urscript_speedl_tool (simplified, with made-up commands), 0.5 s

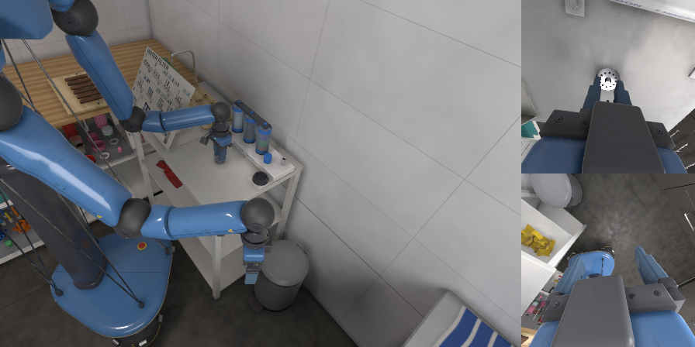R 53 774 400, 0 100 0, 4 0 -100, 94. L -79 898 949, 0 100 0, 63 1 -77, 27. Base. Camera 931, 8 72 69, 99 -11 0

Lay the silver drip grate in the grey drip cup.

right: speedl(in_tool([0.000, 0.000, 0.000, 0.00, 0.00, 0.00]), a=5)
right: rq_move(0)
left: speedl(in_tool([0.001, 0.001, 0.023, -0.02, 0.00, 0.00]), a=5)
left: rq_move(255)
set_base([0.000, 0.000, 0.000])
